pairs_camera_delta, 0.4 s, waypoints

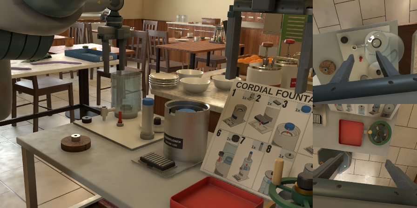R 198 -46 644, -3 96 28, 72 22 -66, 128. L -169 -144 1404, -3 96 28, 71 -18 69, 67. Base. Camera 1290, 3 -96 -28

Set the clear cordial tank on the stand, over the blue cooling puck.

R: position x=+0 y=+0 z=+0 rotation rx=+0.0 ry=+0.0 rz=+0.1 | L: position x=-1 y=+58 z=+17 rotation rx=+0.0 ry=-0.5 rz=+0.1 grip=-34 | base forward=+0 left=+0 turn_left=+0.0
